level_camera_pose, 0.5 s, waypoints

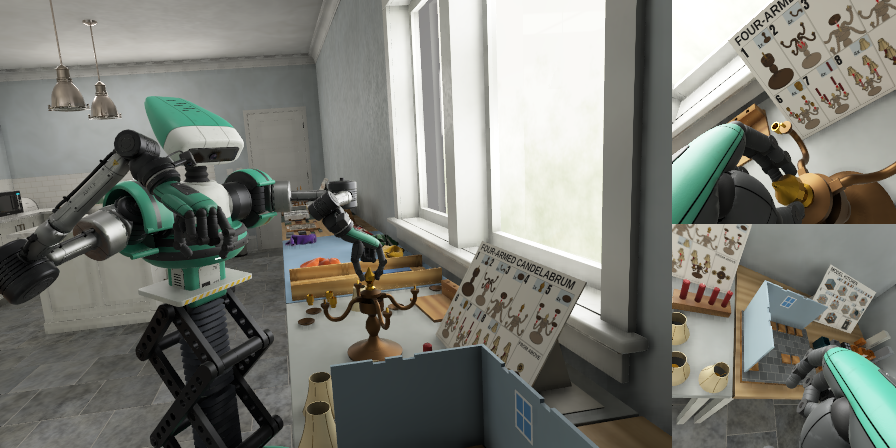R -244 155 746, 0 100 1, 93 1 -38, 40, tips 15 9 117, 15 85 118, 6 43 74, -10 40 66, -22 39 59. L 62 320 1107, 0 100 0, -96 0 -27, 23, tips 15 -27 124, 24 -66 125, 6 -66 125, -10 -40 64, -21 -40 57. Base. Camera 538, -1 16 99, 100 8 0
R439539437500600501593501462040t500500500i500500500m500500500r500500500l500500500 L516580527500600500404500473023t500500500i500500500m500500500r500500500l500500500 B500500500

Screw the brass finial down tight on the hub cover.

R439539437500600501593500463041i500499500m500501500 L516580527499600501425499566008t501484496i499508498m500506498r500500496l501499497
